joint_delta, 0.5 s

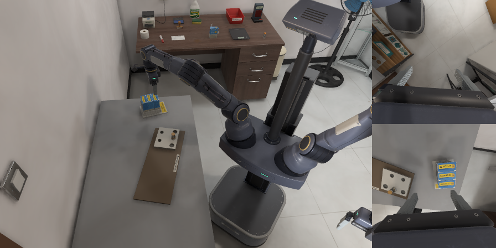R joints 24 31 -86 74 36 82 113, 153 -670 1040, 0 0 -100, -59 -81 0, 84. L joints 21 4 0 90 -19 79 -18, 376 421 1089, 0 0 -100, 0 100 0, 110. Torso joints 508. Base. Camera 936 130 1930, -55 -40 -73, -59 81 0

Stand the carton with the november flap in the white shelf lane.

done
